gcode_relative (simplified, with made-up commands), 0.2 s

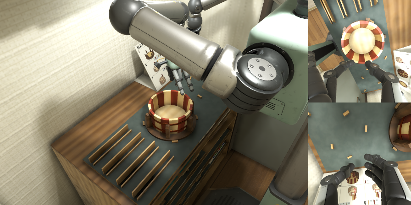R 562 -261 200, 0 0 -100, 3 100 0, 24, tips 0 -22 145, 23 20 146, 0 20 146, -23 20 146. L 459 21 290, 0 0 -100, 93 -36 0, 25, tips 0 23 145, 23 -102 129, 0 -21 146, -23 -103 129. Base. Camera -62 683 951, 51 -52 -68, -74 -67 -5

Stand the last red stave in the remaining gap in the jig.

T1 G91 G1 X0.0 Y0.0 Z0.0 A0.0 B0.0 C0.0 S24.2
T2 G91 G1 X-21.7 Y4.9 Z12.8 A-0.1 B-0.5 C0.0 S25.5
